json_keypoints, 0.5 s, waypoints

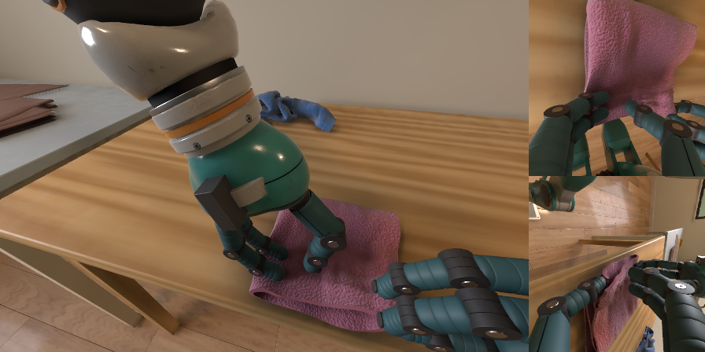R 261 -77 51, 2 82 -58, -1 58 82, 28, tips 0 -23 146, 12 22 147, -12 22 147. L 290 16 41, -1 -40 -92, 0 -92 40, 19, tips 0 19 145, 12 -18 146, -12 -18 146. Base. Head 14 39. Camera 191 21 230, 75 19 -63, 25 -97 0
{"right": {"points": [258.4, -175.4, 120.1, 261.0, -91.4, 31.1, 260.7, -63.5, 70.7], "thumb": [0.0, -23.3, 145.6], "index": [11.5, 22.4, 146.6], "middle": [-11.5, 22.1, 146.6]}, "left": {"points": [291.4, 64.3, 150.6, 290.0, -2.0, 48.7, 290.1, 34.0, 32.9], "thumb": [0.0, 18.7, 145.3], "index": [11.5, -17.7, 146.3], "middle": [-11.5, -17.9, 146.2]}, "base": [0.0, 0.0, 0.000], "head": [0.249, 0.681]}

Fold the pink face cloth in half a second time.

{"right": {"points": [268.7, -176.8, 120.4, 271.3, -92.8, 31.3, 270.9, -64.6, 71.2], "thumb": [0.0, -23.2, 145.6], "index": [11.5, 23.2, 146.3], "middle": [-11.5, 22.2, 146.5]}, "left": {"points": [291.4, 64.2, 150.6, 290.0, -2.2, 48.7, 290.1, 34.1, 32.7], "thumb": [0.0, 18.8, 145.2], "index": [11.5, -18.0, 146.4], "middle": [-11.5, -18.1, 146.2]}, "base": [-0.1, 0.0, 0.000], "head": [0.248, 0.680]}
